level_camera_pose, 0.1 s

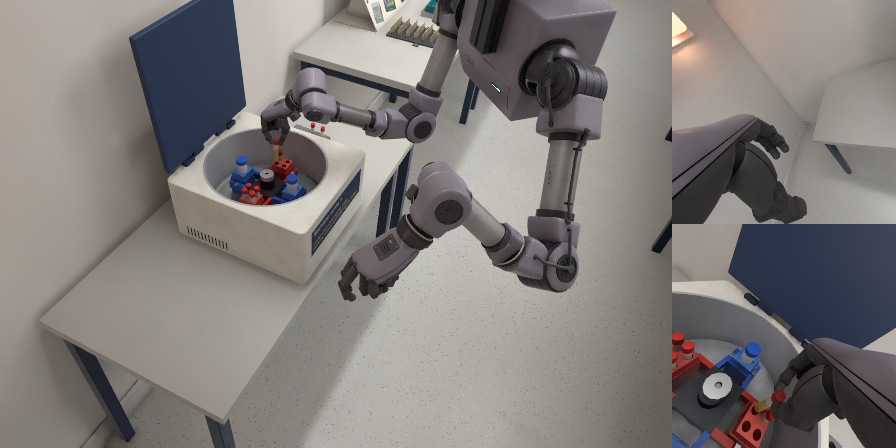R -137 950 1269, 0 100 0, -93 0 37, 4, tips 15 32 124, 21 56 125, 5 45 63, -12 43 55, -28 40 51. L 91 782 617, 0 100 -1, 95 0 32, 62, tips 15 -8 125, 24 -85 125, 5 -85 126, -11 -40 66, -27 -38 59. Base. Camera 1183, 3 71 70, 100 -4 0
R466737567500600500407500537004t500500500i500500500m500500500r500500500l500500500 L523695404500600499595500532062t500500500i500500500m500500500r500500500l500500500 B500500500

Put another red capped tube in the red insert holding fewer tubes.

R466738567501600500407500537000t503511497i499490496m500499501r500499500 Lr500500499
